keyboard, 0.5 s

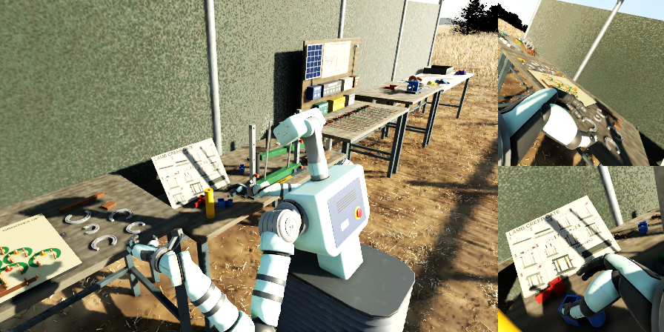R -124 804 1444, -92 33 -22, -23 -1 97, 52, tips 13 7 105, 20 72 106, 5 72 105. L -323 571 751, -26 19 95, 97 5 25, 33, tips 12 -16 104, 20 -62 106, 5 -62 105. Base. Camera 883, -1 41 91, 100 2 0

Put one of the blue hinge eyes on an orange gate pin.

R> a5 f5 s1 k1 e1 j1
